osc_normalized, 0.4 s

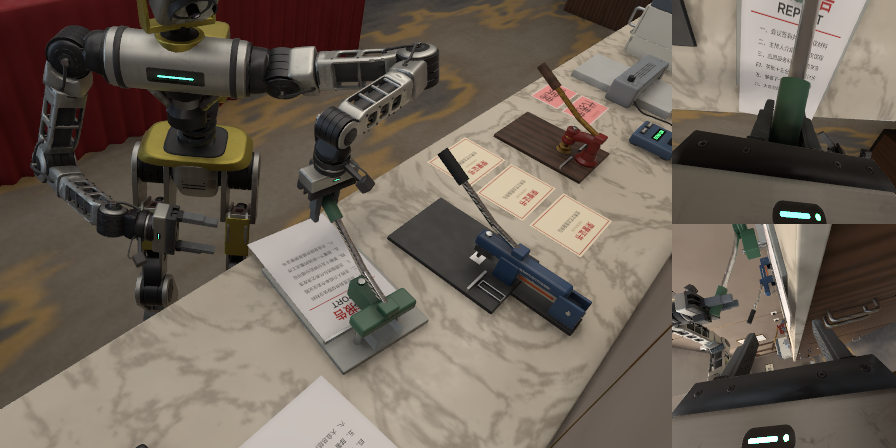R 301 88 895, 2 99 -11, 0 -11 -99, 76. L 334 323 1023, -2 -1 -100, 58 -82 0, 28. Camera 1113 238 1742, -72 11 -69, 3 99 13

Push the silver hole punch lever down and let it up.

[-0.016, -0.227, 0.158, -0.226, 0.009, 0.002, -1.00, 0.077, 0.410, 0.000, -0.003, -0.001, -0.303, 0.99]
